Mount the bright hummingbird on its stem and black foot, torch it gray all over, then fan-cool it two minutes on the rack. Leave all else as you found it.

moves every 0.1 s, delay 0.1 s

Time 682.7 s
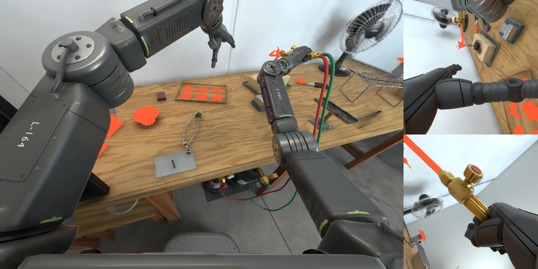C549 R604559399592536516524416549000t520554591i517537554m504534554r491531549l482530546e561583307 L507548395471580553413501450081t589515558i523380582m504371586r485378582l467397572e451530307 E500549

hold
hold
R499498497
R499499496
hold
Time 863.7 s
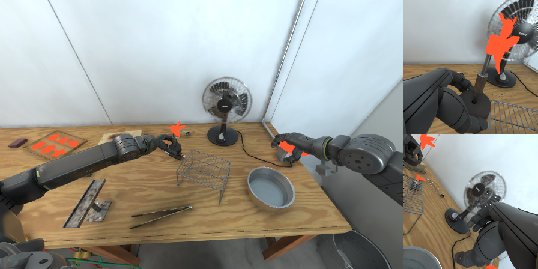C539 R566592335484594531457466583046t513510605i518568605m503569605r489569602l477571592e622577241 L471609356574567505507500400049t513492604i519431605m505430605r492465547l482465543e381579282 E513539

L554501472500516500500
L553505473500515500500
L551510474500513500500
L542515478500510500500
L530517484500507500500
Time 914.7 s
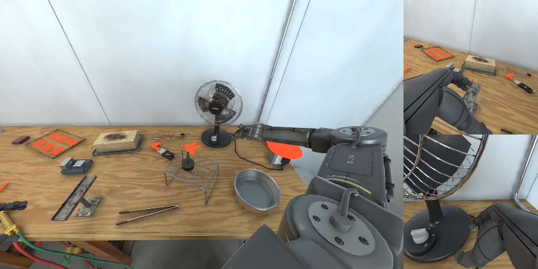C538 R544628406443579524539500592029t513510604i512568606m505536562r492534555l482533550e595563315 L385595284558567547563500423078t513506604i520415605m505416606r492466555l482467550e382566170 E464538

hold
hold
hold
hold
hold
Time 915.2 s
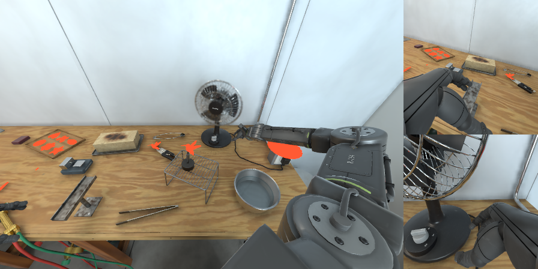C538 R544628406443579524539500592029t513510604i512568606m505536562r492534555l482533550e595563315 L385595284558567547563500423078t513506604i520415605m505416606r492466555l482467550e382566170 E464538

hold
hold
hold
hold
hold
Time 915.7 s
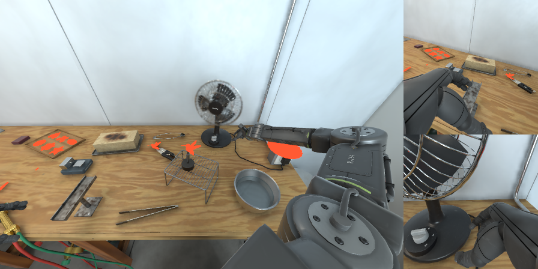C538 R544628406443579524539500592029t513510604i512568606m505536562r492534555l482533550e595563315 L385595284558567547563500423078t513506604i520415605m505416606r492466555l482467550e382566170 E464538

hold
hold
hold
hold
hold
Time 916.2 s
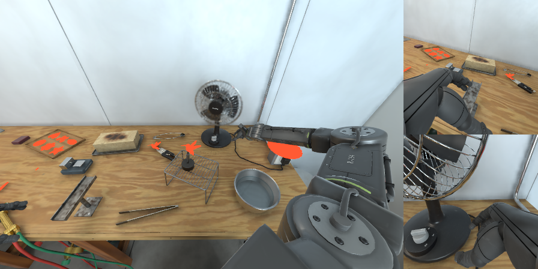C538 R544628406443579524539500592029t513510604i512568606m505536562r492534555l482533550e595563315 L385595284558567547563500423078t513506604i520415605m505416606r492466555l482467550e382566170 E464538

hold
hold
hold
hold
hold
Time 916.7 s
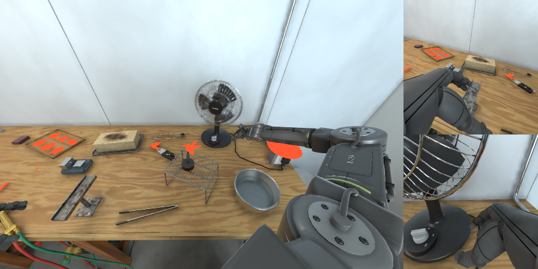C538 R544628406443579524539500592029t513510604i512568606m505536562r492534555l482533550e595563315 L385595284558567547563500423078t513506604i520415605m505416606r492466555l482467550e382566170 E464538

hold
hold
hold
hold
hold
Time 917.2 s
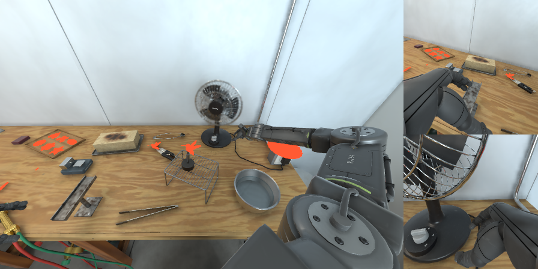C538 R544628406443579524539500592029t513510604i512568606m505536562r492534555l482533550e595563315 L385595284558567547563500423078t513506604i520415605m505416606r492466555l482467550e382566170 E464538

hold
hold
hold
hold
hold
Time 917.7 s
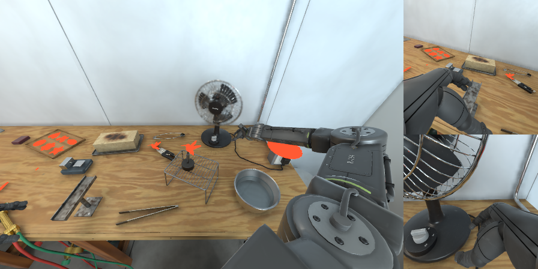C538 R544628406443579524539500592029t513510604i512568606m505536562r492534555l482533550e595563315 L385595284558567547563500423078t513506604i520415605m505416606r492466555l482467550e382566170 E464538

hold
hold
hold
hold
hold
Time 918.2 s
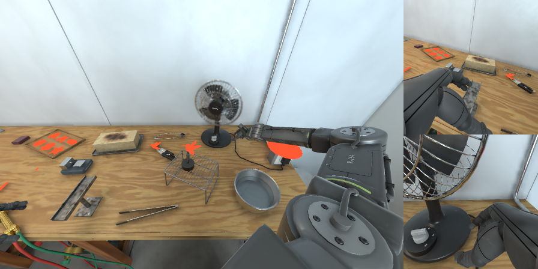C538 R544628406443579524539500592029t513510604i512568606m505536562r492534555l482533550e595563315 L385595284558567547563500423078t513506604i520415605m505416606r492466555l482467550e382566170 E464538

hold
hold
hold
hold
hold
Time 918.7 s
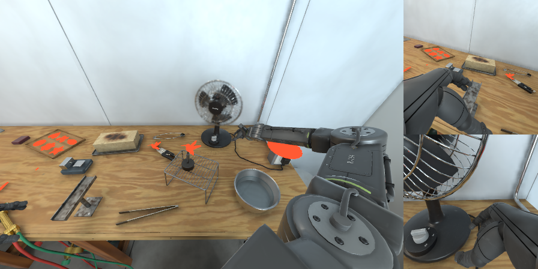C538 R544628406443579524539500592029t513510604i512568606m505536562r492534555l482533550e595563315 L385595284558567547563500423078t513506604i520415605m505416606r492466555l482467550e382566170 E464538

hold
hold
hold
hold
hold
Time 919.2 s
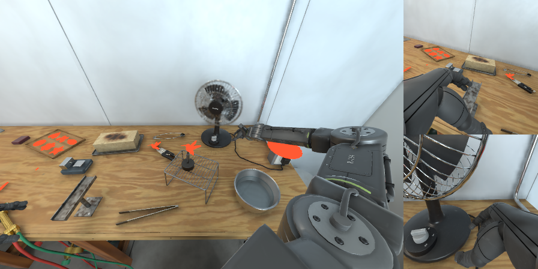C538 R544628406443579524539500592029t513510604i512568606m505536562r492534555l482533550e595563315 L385595284558567547563500423078t513506604i520415605m505416606r492466555l482467550e382566170 E464538

hold
hold
hold
hold
hold
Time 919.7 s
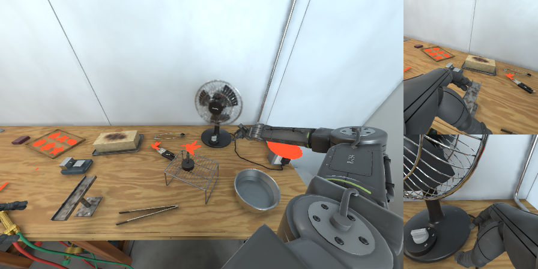C538 R544628406443579524539500592029t513510604i512568606m505536562r492534555l482533550e595563315 L385595284558567547563500423078t513506604i520415605m505416606r492466555l482467550e382566170 E464538

hold
hold
hold
hold
hold
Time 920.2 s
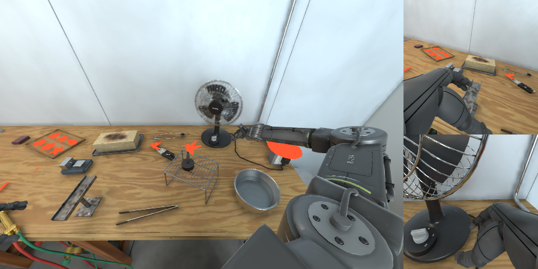C538 R544628406443579524539500592029t513510604i512568606m505536562r492534555l482533550e595563315 L385595284558567547563500423078t513506604i520415605m505416606r492466555l482467550e382566170 E464538

hold
hold
hold
hold
hold
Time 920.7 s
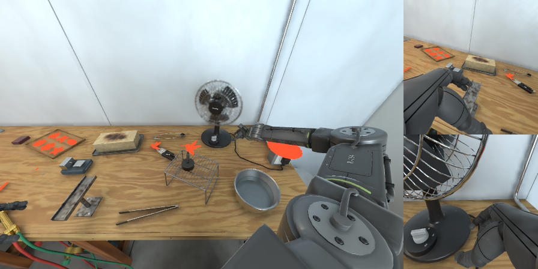C538 R544628406443579524539500592029t513510604i512568606m505536562r492534555l482533550e595563315 L385595284558567547563500423078t513506604i520415605m505416606r492466555l482467550e382566170 E464538

hold
hold
hold
hold
hold
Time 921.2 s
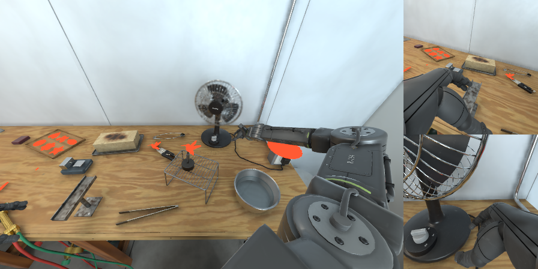C538 R544628406443579524539500592029t513510604i512568606m505536562r492534555l482533550e595563315 L385595284558567547563500423078t513506604i520415605m505416606r492466555l482467550e382566170 E464538

hold
hold
hold
hold
hold
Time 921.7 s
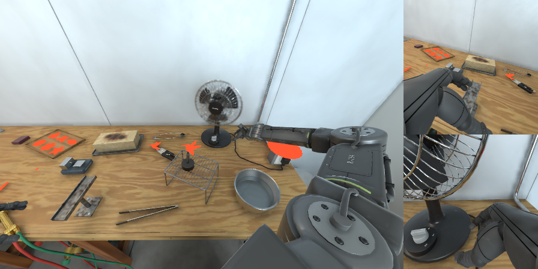C538 R544628406443579524539500592029t513510604i512568606m505536562r492534555l482533550e595563315 L385595284558567547563500423078t513506604i520415605m505416606r492466555l482467550e382566170 E464538

hold
hold
hold
hold
hold
